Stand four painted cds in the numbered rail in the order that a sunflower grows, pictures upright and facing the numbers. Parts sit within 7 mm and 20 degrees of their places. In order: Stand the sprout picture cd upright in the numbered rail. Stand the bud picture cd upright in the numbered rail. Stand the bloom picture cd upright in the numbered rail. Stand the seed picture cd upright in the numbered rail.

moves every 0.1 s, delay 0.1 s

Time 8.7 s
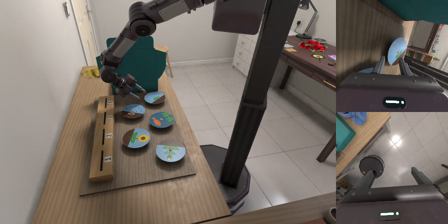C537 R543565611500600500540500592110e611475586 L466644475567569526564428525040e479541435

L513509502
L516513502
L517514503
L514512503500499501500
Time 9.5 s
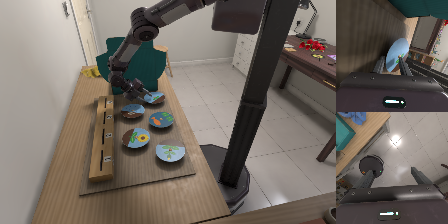C537 R543565611500600500540500592110e611475586 L475652477567570527565428526040e481545433

L504484500
L507482500
L508482501
L508485501
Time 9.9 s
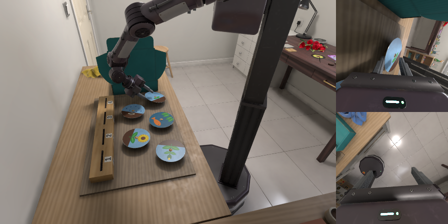C537 R543565611500600500540500592110e611475586 L477646478566570527565428526040e477540427

L507488501
L504493500
hold
L501499499
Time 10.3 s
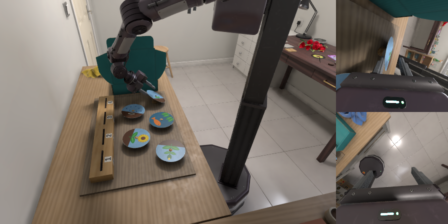C537 R543565611500600500540500592110e611475586 L479641479566570527565429526040e476536423

L501499499500500500460
hold
hold
hold
hold
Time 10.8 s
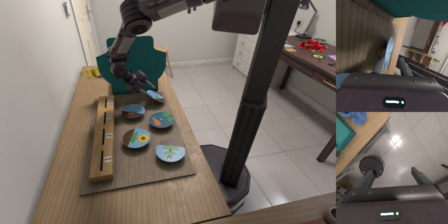C537 R543565611500600500540500592110e611475586 L479641479566570527565428526037e476536423

hold
hold
hold
hold
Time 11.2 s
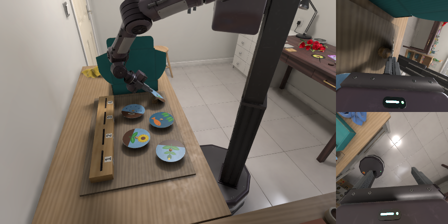C537 R543565611500600500540500592110e611475586 L479641479566570527565428526000e476536423

hold
hold
hold
L502499497
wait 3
L501495498
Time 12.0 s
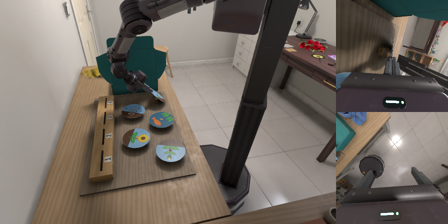C537 R543565611500600500540500592110e611475586 L479641479566570527565428526000e476536422

L500490496
L497481488501500501500
L494474479503500502500
L490475470506498504500
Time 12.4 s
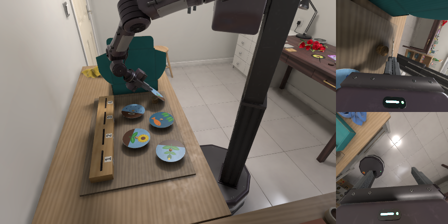C537 R543565612500600500540500592110e611475586 L479637477566570527565429526000e474533418

L487481464509497506500
L485485461511497509500
L484489460512496511500
L481491458514495513500
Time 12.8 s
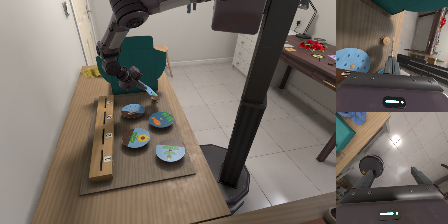C537 R543565611500600500540500592110e611475586 L472628462558572538571433520000e476525396

L479493456515495514500
L476494452515495516500
L474495448515494518500
L473497446515494520500
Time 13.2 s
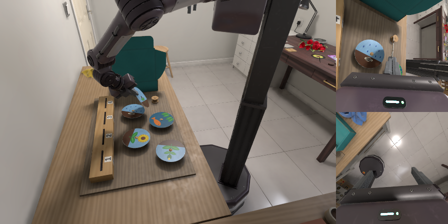C537 R543565611500600500540500592110e611475586 L462625443538572558583446512000e487521374

L473499446515494520500
L473500449513493519500
L474500453511493518500
L478501460508494516500
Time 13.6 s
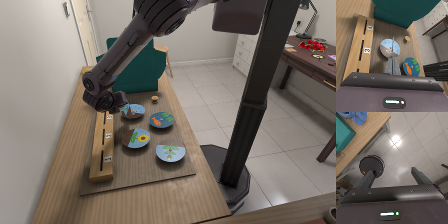C537 R543565611500600500540500592110e610475586 L450624420511564576595470511000e499520361

L482502466506495513500
L484502471506496511500
L486502474505497510500
L488503476503497508500
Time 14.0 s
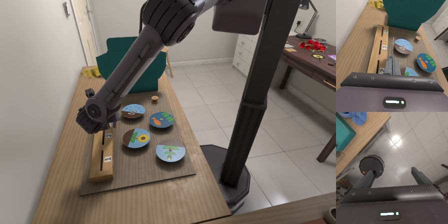C537 R543565611500600500540500592110e610475586 L440625403493556583598489516000e502525360

L488504479503497507500
L490505481502498506500
L492507483501498504500
L494506488
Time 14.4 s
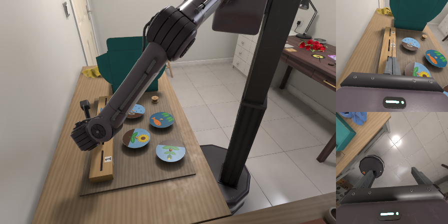C537 R543565611500600500540500592110e610475586 L435627394485551585598499519000e503535362

L498506494
L500503498
L501501500
hold
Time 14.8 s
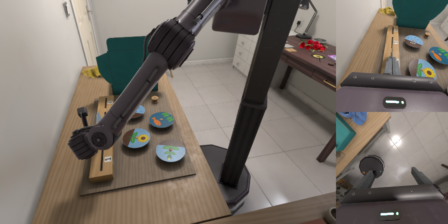C537 R543565611500600500540500592110e610475586 L433630390483550585598500520000e503541365

L501499500
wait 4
L501499501
hold
L501499501
hold
